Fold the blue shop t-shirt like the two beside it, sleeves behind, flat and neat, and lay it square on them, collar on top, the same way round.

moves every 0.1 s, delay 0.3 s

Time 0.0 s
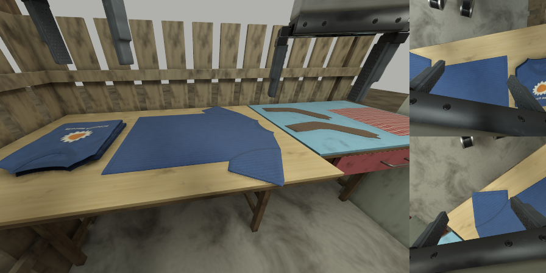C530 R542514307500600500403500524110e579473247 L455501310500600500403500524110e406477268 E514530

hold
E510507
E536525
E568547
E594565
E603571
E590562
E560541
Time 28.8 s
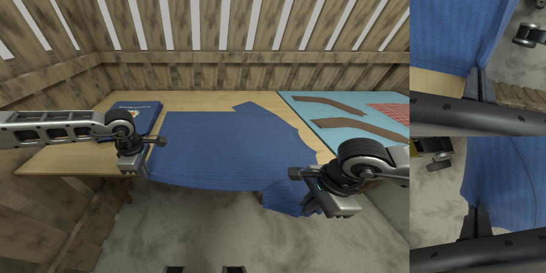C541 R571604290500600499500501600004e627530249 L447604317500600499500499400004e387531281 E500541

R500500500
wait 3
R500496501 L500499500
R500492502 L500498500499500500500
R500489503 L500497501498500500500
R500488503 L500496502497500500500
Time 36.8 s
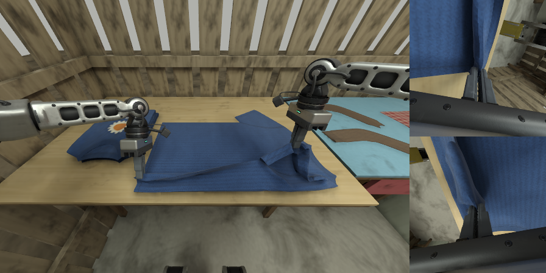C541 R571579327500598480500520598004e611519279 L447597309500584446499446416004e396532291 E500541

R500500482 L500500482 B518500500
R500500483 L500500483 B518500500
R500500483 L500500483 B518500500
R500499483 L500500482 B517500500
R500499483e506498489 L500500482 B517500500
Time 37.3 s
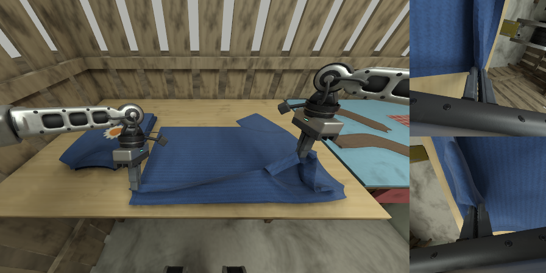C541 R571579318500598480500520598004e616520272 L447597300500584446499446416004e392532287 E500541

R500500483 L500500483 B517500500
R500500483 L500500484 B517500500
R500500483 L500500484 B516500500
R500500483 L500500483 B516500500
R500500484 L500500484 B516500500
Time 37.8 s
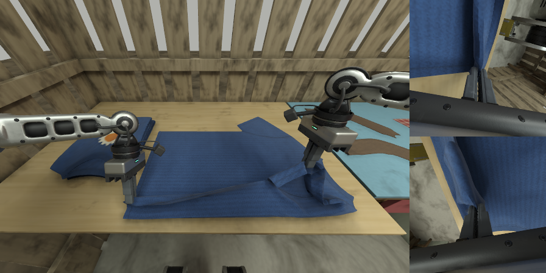C541 R571579308500598480500520598004e620520266 L447597290500584446499446416004e388533283 E500541

R500500485 L500499485 B516500500
R500500485 L500499485 B515500500
R500500485 L500500485e495496495 B515500500
R500500486 L500500486 B514500500
R500500487 L500500487 B513500500
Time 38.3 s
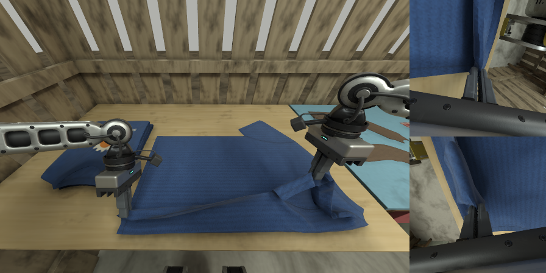C541 R571579299500598479500521598004e623522260 L447597282500584446499446416004e385533279 E500541

R500500487 L500500487 B513500500
R500500487 L499500487 B513500499
R500500489 L499500488 B512500499
R500500489 L500500488 B511500500
R500500489 L500500489 B510500500
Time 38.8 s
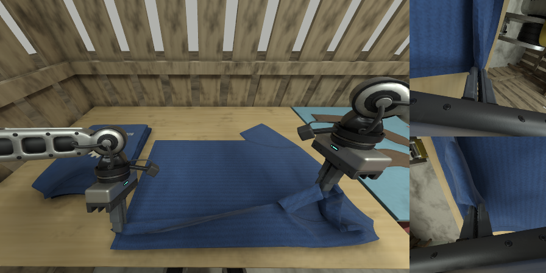C541 R571579292500598480500520598004e625524255 L447597274500584446499446416004e383532276 E500541

R500500490 L500500491 B510500500
R500500491 L500500491 B509500500
R500500492 L500500492 B508500500
R500500493 L500500493 B507500500
R500500494 L500500493 B507500500
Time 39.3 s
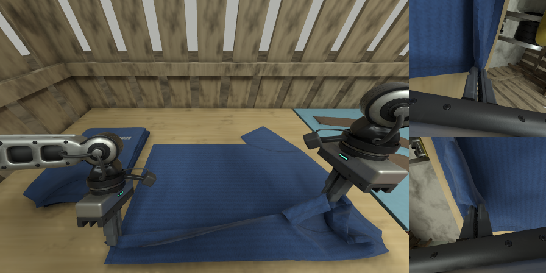C541 R571579286500598479500521598004e626525251 L447597269500584446499446416004e381533274 E500541

R500500495 L500500494 B506500500
R500500495 L500500495 B505500500
R500499495 L500500496 B504500500
R500499497 L500500497 B503500500
R500500498 L500500498
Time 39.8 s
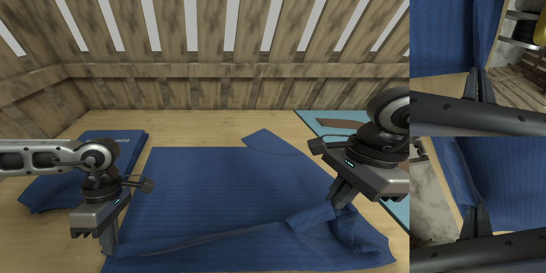C541 R571579283500598479500521598004e627526248 L447597265500584446499446416004e380533272 E500541

B501500500
hold
hold
hold
hold
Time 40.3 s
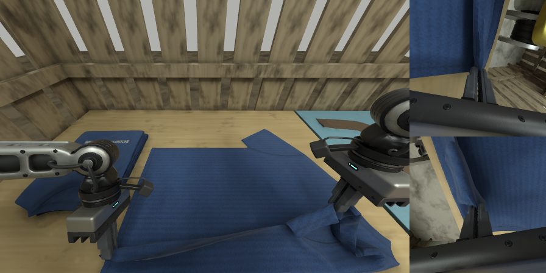C541 R571579281500598479500521598004e627526247 L447597264500584446499446416004e380533272 E500541

hold
E499502
E493517
E485541
E478560
E478561
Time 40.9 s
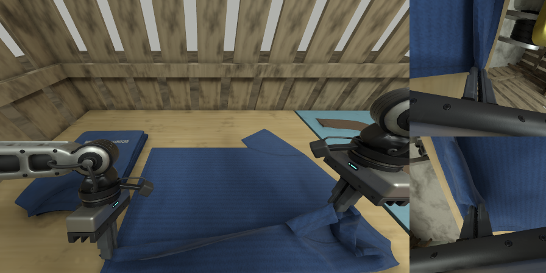C542 R571579282500598479499521598004e627526248 L446597264501584446500446416004e380533271 E500542

E485542
hold
hold
hold
hold
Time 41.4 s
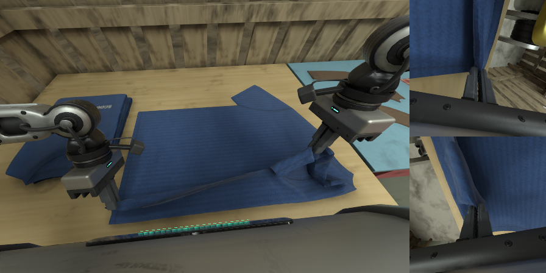C557 R566574292502598479491521597004e625521263 L443592262505584446508446416004e376528263 E494557

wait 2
R500501501498500500500
R500503503495500499500 L500500501499500500500
R499504504493500499500 L500501502498500500500
R499505505492500499500 L499501502
R499506505491500499500 L499501502498500500500
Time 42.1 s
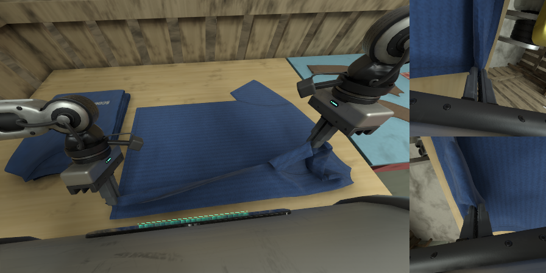C557 R566574293502597477490523597004e624521265 L443592262506584446508446416004e376528263 E494557

R499506505490500499500 L499501502498499500500
R499506507489500499500 L500501502498499500500
R499507507488500499500 L500501502498500500500
R499509506488500499500 L500502502497500500500
R499510506488500499500 L500502502497500500500
